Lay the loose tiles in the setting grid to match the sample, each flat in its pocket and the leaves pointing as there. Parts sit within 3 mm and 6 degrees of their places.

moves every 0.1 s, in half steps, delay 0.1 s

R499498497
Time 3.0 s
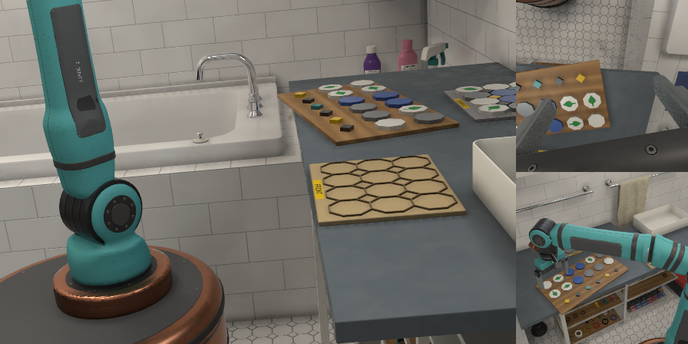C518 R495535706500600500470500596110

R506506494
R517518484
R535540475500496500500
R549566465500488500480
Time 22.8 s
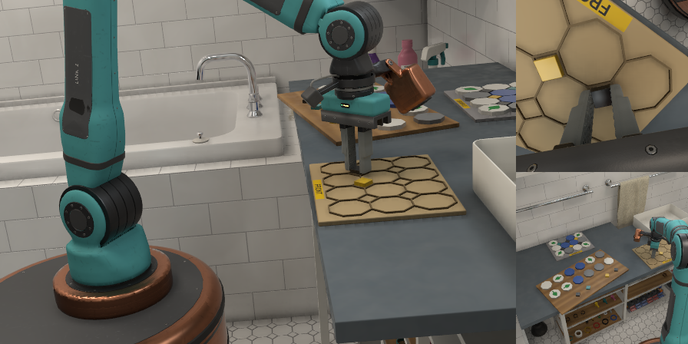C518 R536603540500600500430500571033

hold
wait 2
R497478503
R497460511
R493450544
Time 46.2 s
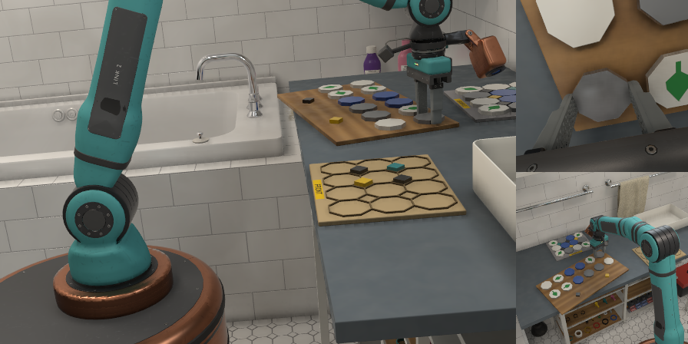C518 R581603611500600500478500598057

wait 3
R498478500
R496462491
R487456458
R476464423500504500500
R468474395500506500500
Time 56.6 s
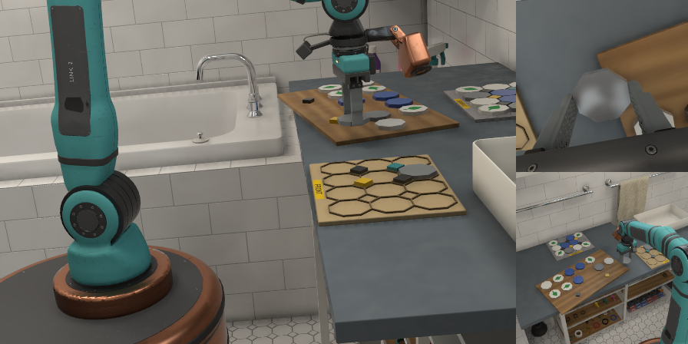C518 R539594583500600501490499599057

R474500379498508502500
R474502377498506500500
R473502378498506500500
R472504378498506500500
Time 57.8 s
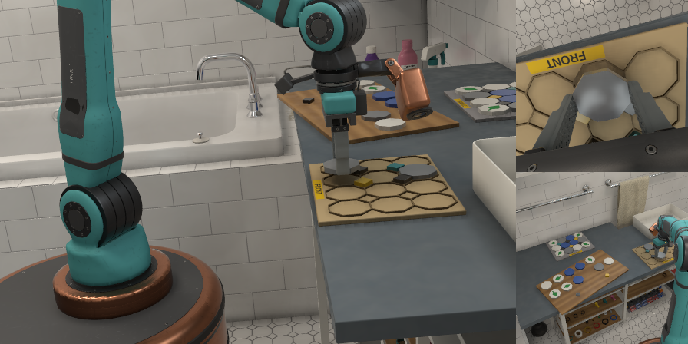C518 R528599533500600500501500600057

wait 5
R498498502
hold
R498496504
R498496502
hold
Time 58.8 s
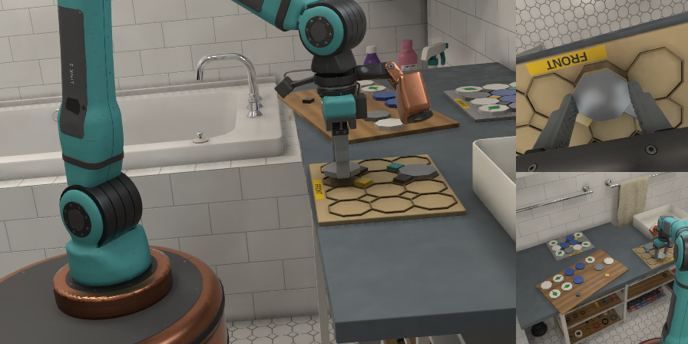C518 R528599533500600500501500600057

hold
R498506500
R498514500
R498516500
R498512502
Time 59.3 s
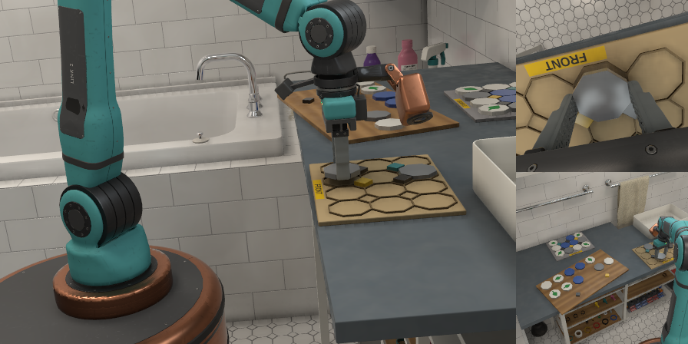C518 R528601533500600500501500600057

R498506502
R498502502500500500514
hold
hold
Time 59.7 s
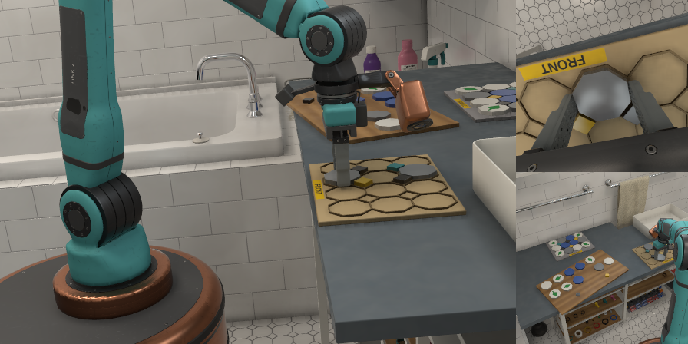C518 R528603533500600500501500600071

hold
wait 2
R498478504
R500462512
R505452546
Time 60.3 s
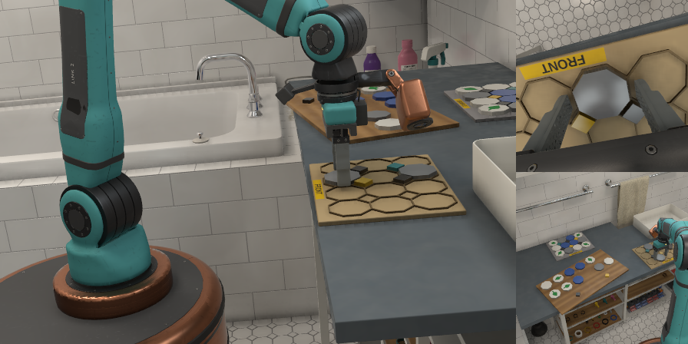C518 R528601533500600500501500600071

R509458582500498500500
R514468612500496500500
R515474622500494500497
R516482626500492500500
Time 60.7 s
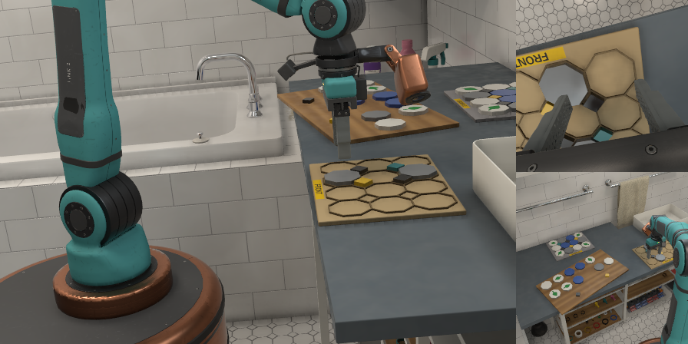C518 R531594550500600499499501600070

R515486628502492500497
R515490628502494500500
R515490629502494498500
R516490629502494498500
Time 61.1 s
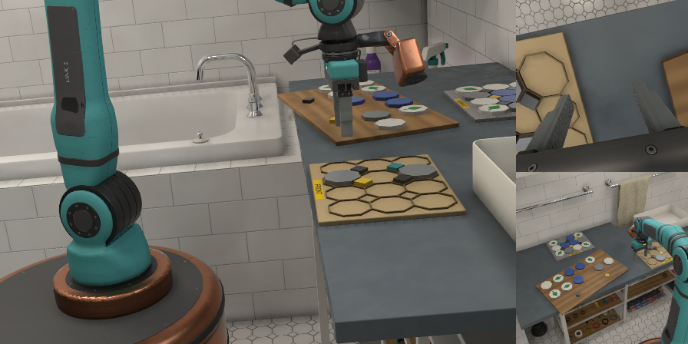C518 R534592570499600499495501600067

R517492629502492498500
R516496629502494500500
R517496630502494500500
R515496630502494500500
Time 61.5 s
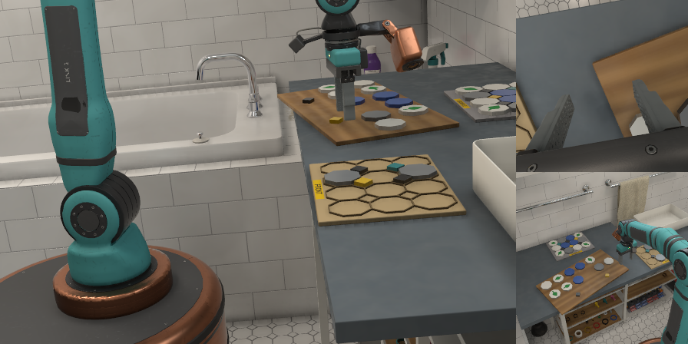C518 R537591596500600500491500600067

R516498628502492500500
R517500628502492500500
R517500629502494500500
R517500629502494500500
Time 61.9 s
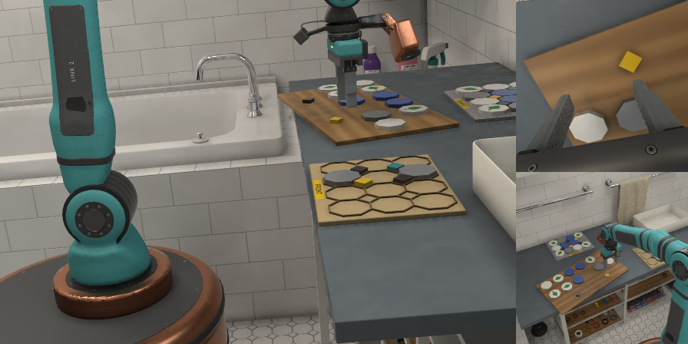C518 R541591619500600500486500599067

R516502630502494498500
R517504628502494498500
R516506628502494500500
R517508627502492500500
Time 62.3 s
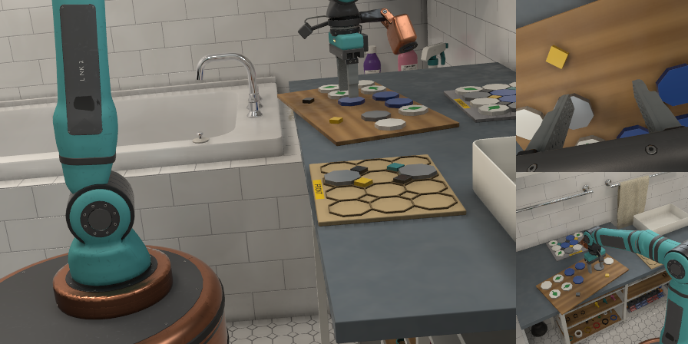C518 R544592642500600500483500598067

R515510620500492500500
R512512596
R510512569502496500500
R506514540
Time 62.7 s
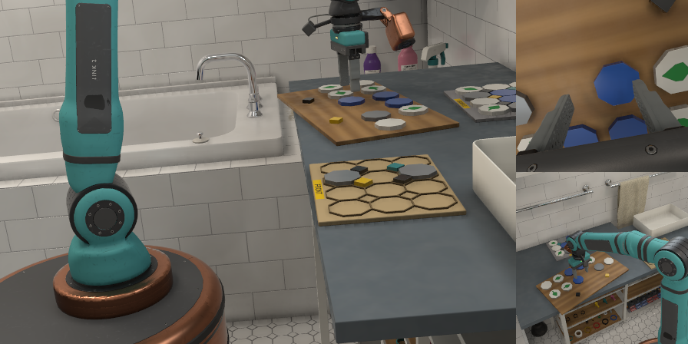C518 R546594661500600499479501598067

R502512519
R499508506
hold
hold
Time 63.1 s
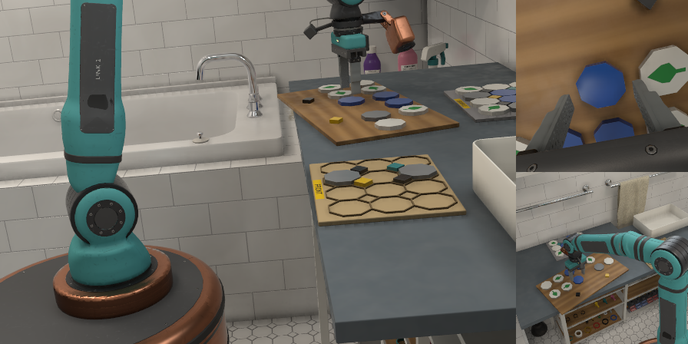C518 R547596663500600500478500598067

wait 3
R500498498
hold
R498498498
hold
hold
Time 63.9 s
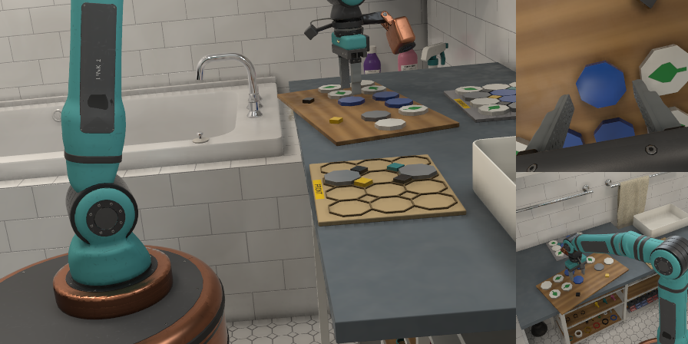C518 R547596663500600500478500598067

hold
R498514500
R498530500
R500536500
R500530498
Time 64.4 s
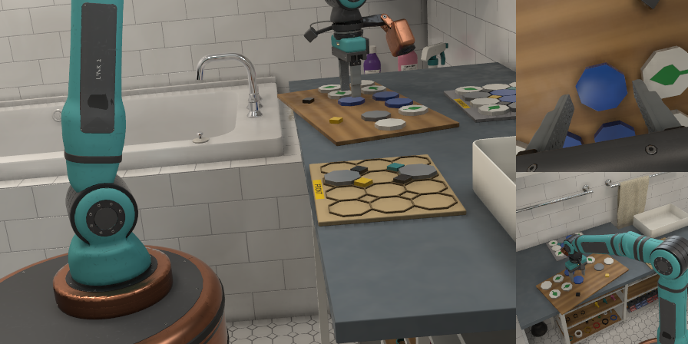C518 R547600663500600500478500598067

R498516498
hold
hold
R498498500500500498460
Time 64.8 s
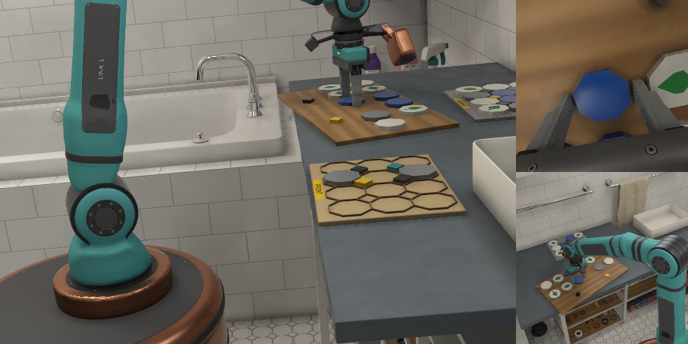C518 R547603663500600500478500598067

R500498500500500500460
R498498500500500500460
hold
R498498500500500500460
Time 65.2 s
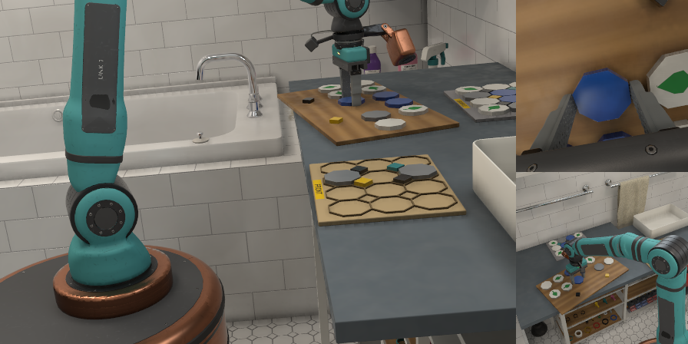C518 R547603663500600500478500598057

R498498500500500500490
R500498500500500500490
R500498500500500498490
hold
hold
R498498500
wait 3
R498478498
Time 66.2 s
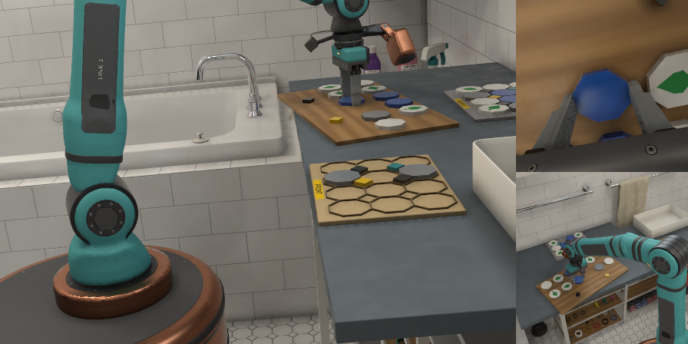C518 R547603663500600500478500598057

R498462489
R498456454
R496464417500502500500
R496474387500504502500
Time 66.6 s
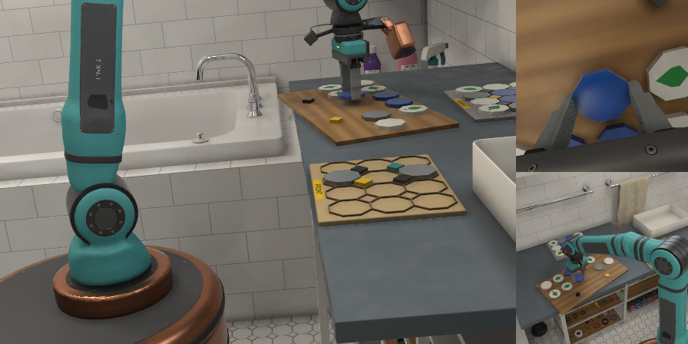C518 R547598659500600501478500598057

R495482374498506500500
R495488370498508500500
R494490368498508500500
R496492369498506500500
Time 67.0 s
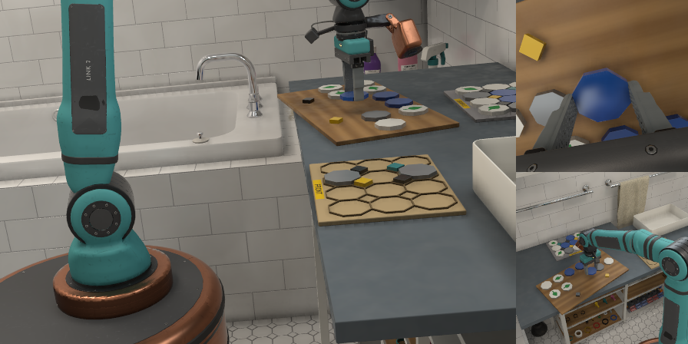C518 R546595636500600501482499598057

R496494367498506500500
R495496368498506500500
R494496368498506500500
R494496368498506500500
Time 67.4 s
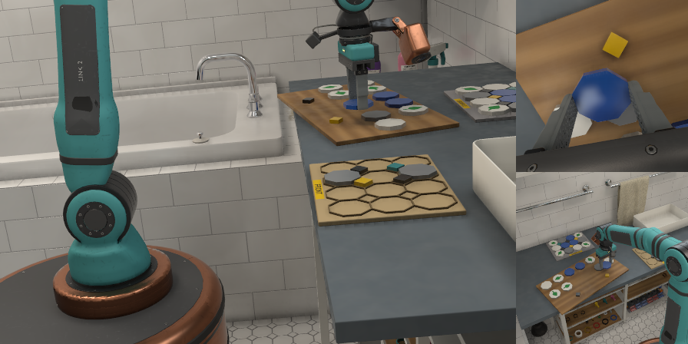C518 R546594612500600501486499599057

R495496368498506500500
R496498369498506500500
R496500369498508500500
R495500369
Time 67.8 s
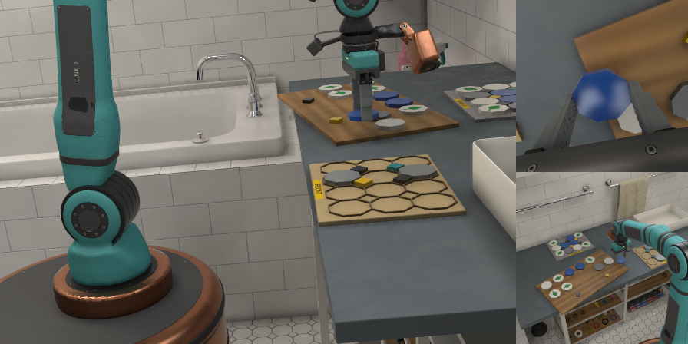C518 R545594592500600501490499599057

R495500369498506502500
R496502369498506502500
R495504369498508500500
R496504370498508500500
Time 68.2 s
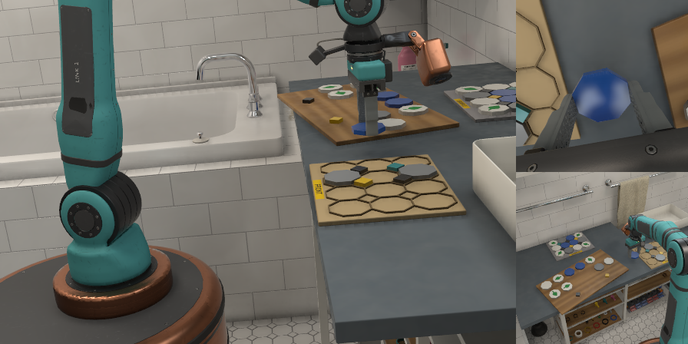C518 R545594565500600501494499600057

R494506372498506500500
R496508380498506500500
R497510394498506500500
R497510418498506500500
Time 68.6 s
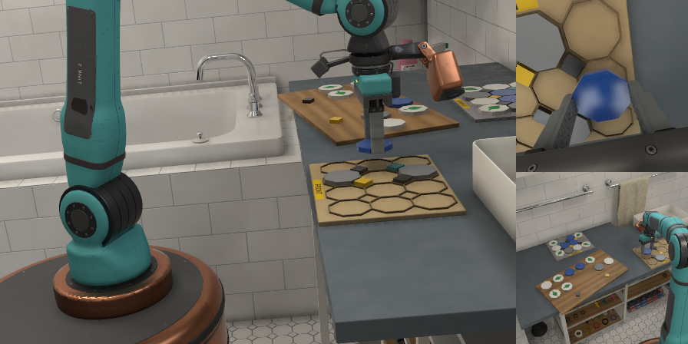C518 R544596542500600501499499600057

R498510442
R498512468
R498510486
R498506498
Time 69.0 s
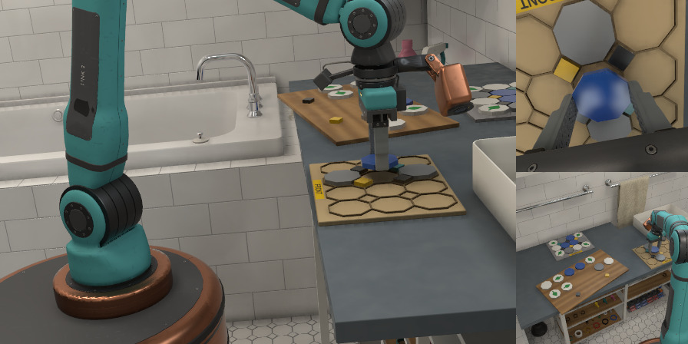C518 R544599532500600500501500600057

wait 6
R498496502
hold
hold
R498506502
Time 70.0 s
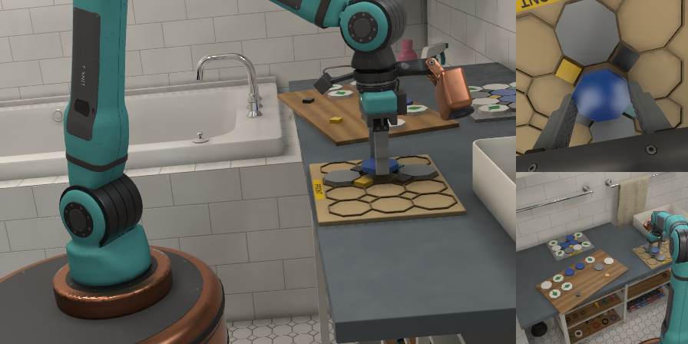C518 R544599532500600500501500600057

R496514502
R498518502
R498512500
R498506500
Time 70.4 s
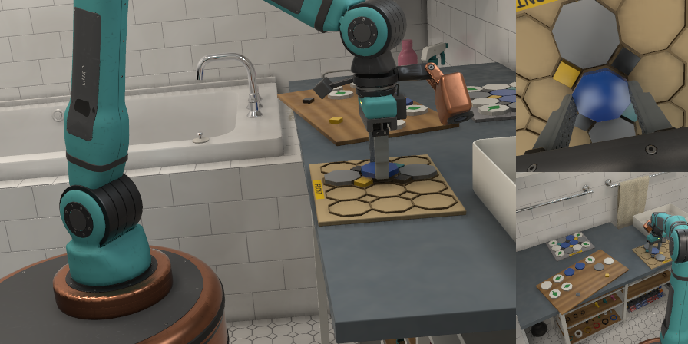C518 R544602533500600500501500600057

R498502500500500500514
hold
hold
hold
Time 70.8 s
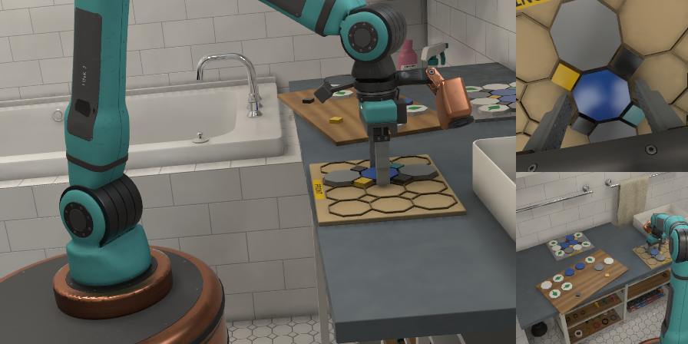C518 R544603532500600500501500600071

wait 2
R498478504
R500460512
R508452546
R517456580500498500500
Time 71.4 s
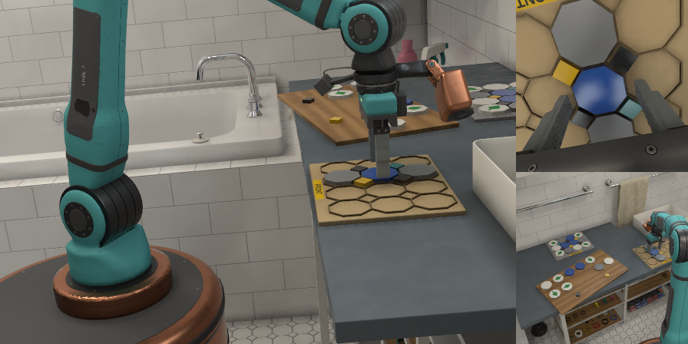C518 R544598535500600500501500600071

R523466608500494500500
R525474620500492500497
R525482624500492500500
R526486625502492498500
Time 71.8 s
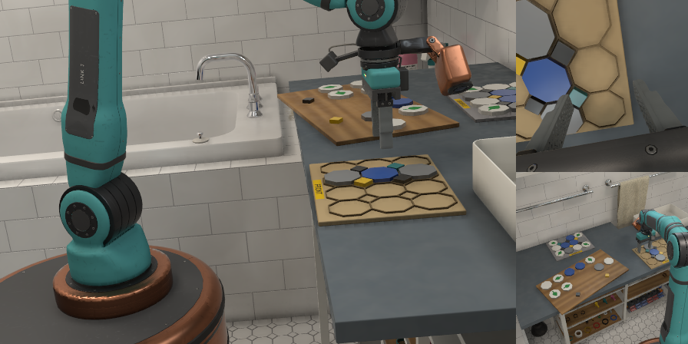C518 R549593555499600499497501600068

R526488625502492498500
R526490625502492500497
R529492626500494500500
R529492626502494500500
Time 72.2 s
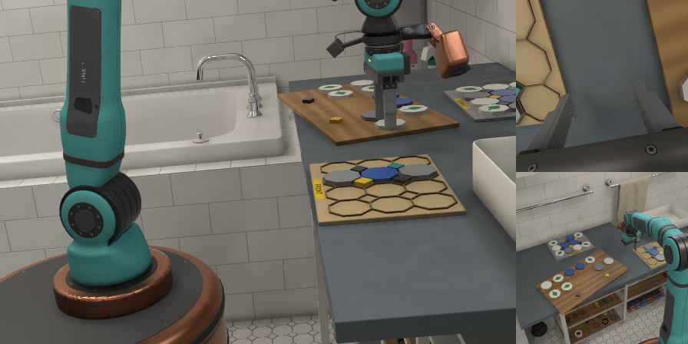C518 R554592578500600499492501600065

R528494627502492498500
R527496625502492500500
R527498625502492500500
R528498626502492500500
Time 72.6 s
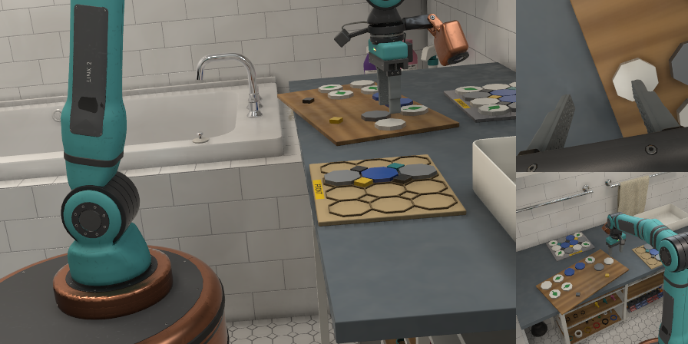C518 R560591600499600500487500599065

R528500627500492498500
R528500625500492498500
R527502626502492498500
R528504624502492500500
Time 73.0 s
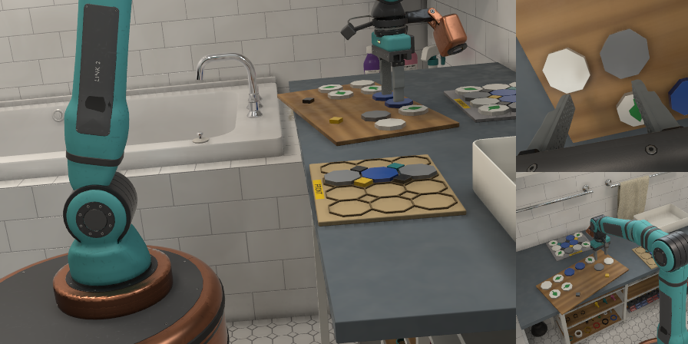C518 R564591620500600499483501599065

R527506623502492500500
R527510615502492500500
R521514594
R516512567500496498500
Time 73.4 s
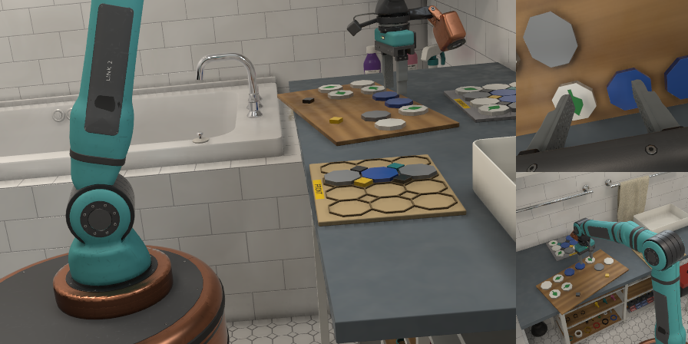C518 R570594644500600500478500597065

R507512539
R502510519
R499508504502500500500
hold
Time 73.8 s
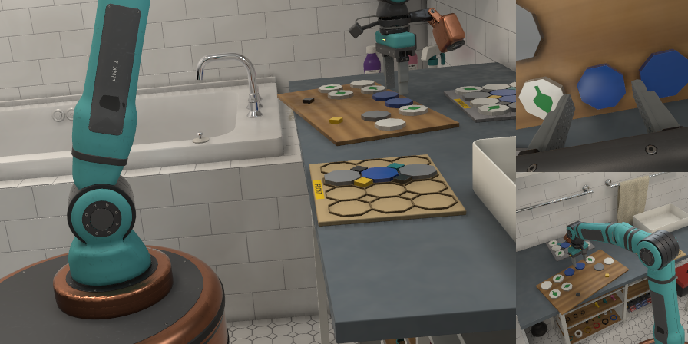C518 R571596649500600500477500597065

hold
hold
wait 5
R502506499500502500500
R504514499
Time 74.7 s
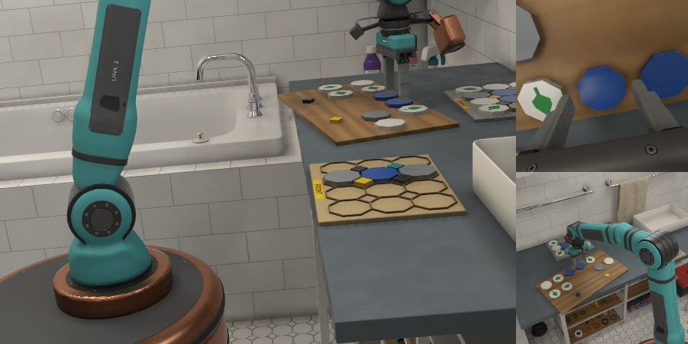C518 R571596649500600500477500597065

R504520499500502500500
R502522500
R500522500
R500522500
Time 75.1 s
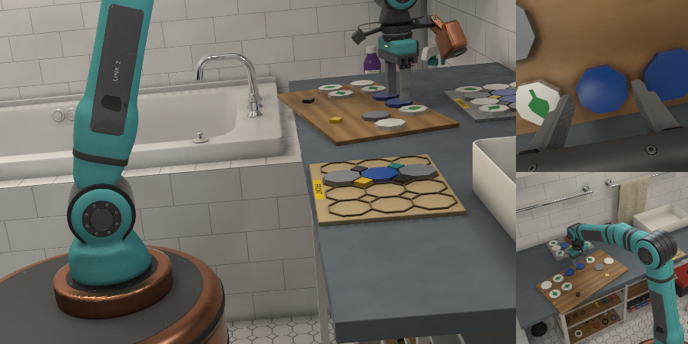C518 R572600649500600500478500597065

R498514500
hold
hold
R500498500500500498460
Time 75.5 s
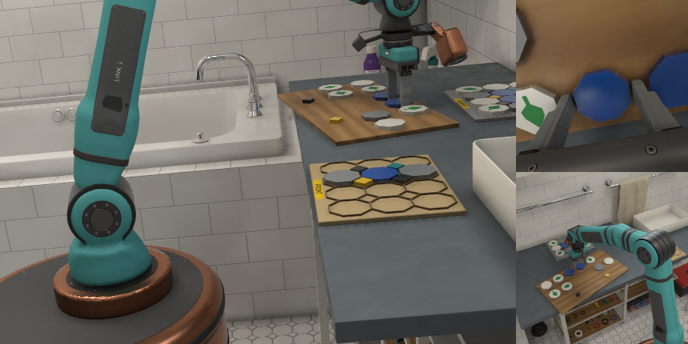C518 R572603649500600500478500597065

R500498500500500500460
R498498500500500500460
R498498500500500500490
R498498500500500500490
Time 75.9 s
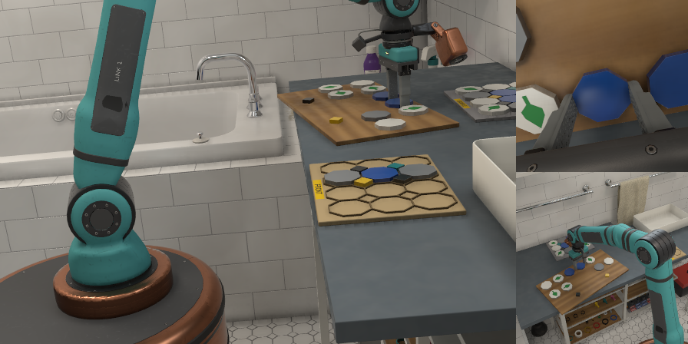C518 R572603649500600500478500597057

R498498500500500500490
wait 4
R498478500
R498462491
R493456457500494500500
R490464418500486500500
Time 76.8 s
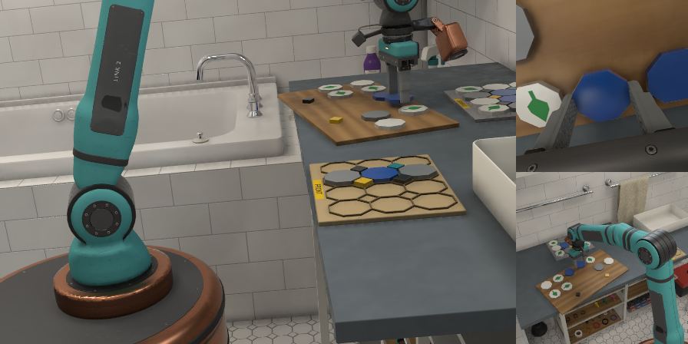C518 R572598646500600500477500597057

R488476386500476500500
R487482372498468499500
R484488367498464499500
R485490367498462499500
